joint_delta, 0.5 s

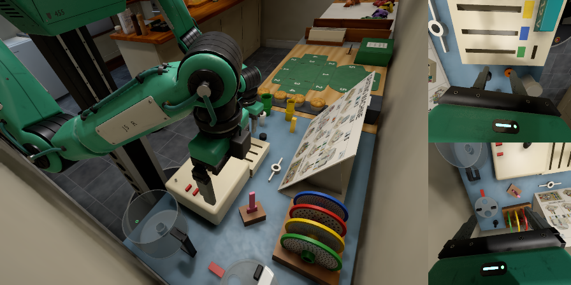R joints 28 5 -20 91 15 -115 23, 595 -147 313, 0 0 -100, 0 100 0, 110. L joints 5 20 -27 90 20 -86 104, 459 226 93, 0 0 -100, -98 18 0, 48. Torso joints 945. Base. Camera 737 -339 628, -46 56 -69, 84 53 -13

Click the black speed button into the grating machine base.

R499500500502500499500500 L556517513370543572392500
